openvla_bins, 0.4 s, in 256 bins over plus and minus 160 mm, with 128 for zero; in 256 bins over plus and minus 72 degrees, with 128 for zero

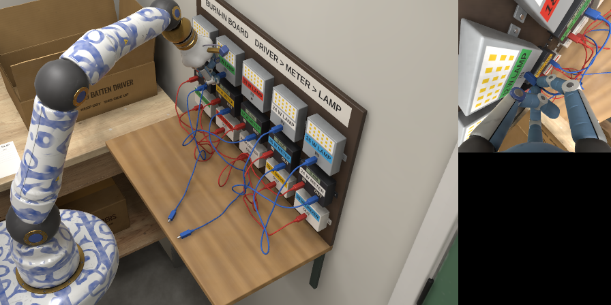R -34 -207 1370, 45 42 79, -72 69 4, 18, tips 0 28 101, 9 8 143, -9 7 143. Base. Camera 1053, 2 -73 -68

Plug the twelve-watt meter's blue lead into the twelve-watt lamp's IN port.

126 129 128 128 128 128 4 128 128 128 130 130 130 127 129 129 128 128 128
